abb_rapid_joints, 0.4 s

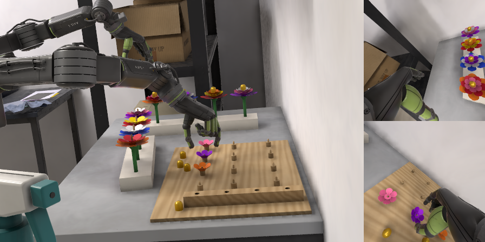R joints 104 73 -117 97 54 -63 79, 509 -488 64, 0 -1 -100, 74 -67 0, 34, tips 15 13 124, 15 81 126, 7 44 74, -10 41 66, -21 39 60. L joints 98 12 -81 64 -116 80 -128, 646 36 236, 0 0 -100, -100 0 0, 96, tips 15 12 123, 21 -106 124, 4 -106 125, -13 -107 122, -28 -104 102. Torso joints 380. Base. Camera -356 -1619 482, 56 79 -24, 80 -59 -10
T_ROB_R: MoveAbsJ [103.5,72.8,-117.3,96.8,54.3,-63.2,78.5], vmax, fine, tool0;
T_ROB_R: g_MoveTo 34.4;
T_ROB_R: Set_thumb [15.3,12.9,124.2];
T_ROB_R: Set_index [15.0,80.7,125.7];
T_ROB_R: Set_middle [6.6,44.0,74.3];
T_ROB_R: Set_ring [-10.1,40.6,66.3];
T_ROB_R: Set_little [-21.1,38.7,59.7];
T_ROB_L: MoveAbsJ [98.3,12.4,-81.3,64.2,-116.3,79.8,-127.9], vmax, fine, tool0;
T_ROB_L: g_MoveTo 96.0;
T_ROB_L: Set_thumb [15.1,12.0,123.1];
T_ROB_L: Set_index [21.1,-105.6,124.2];
T_ROB_L: Set_middle [4.0,-106.2,125.3];
T_ROB_L: Set_ring [-12.6,-106.9,121.5];
T_ROB_L: Set_little [-28.2,-104.4,102.2];
Set_torso [379.8];
Set_base [0.0,0.0,0.0];

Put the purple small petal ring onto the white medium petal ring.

T_ROB_R: MoveAbsJ [100.1,72.0,-117.8,95.9,52.0,-60.4,81.4], vmax, fine, tool0;
T_ROB_R: g_MoveTo 34.6;
T_ROB_R: Set_thumb [15.4,12.1,124.3];
T_ROB_R: Set_index [15.0,80.9,125.7];
T_ROB_R: Set_middle [6.6,44.0,74.0];
T_ROB_R: Set_ring [-10.2,40.7,66.3];
T_ROB_R: Set_little [-20.7,38.6,59.7];
Set_base [-0.1,0.0,0.0];
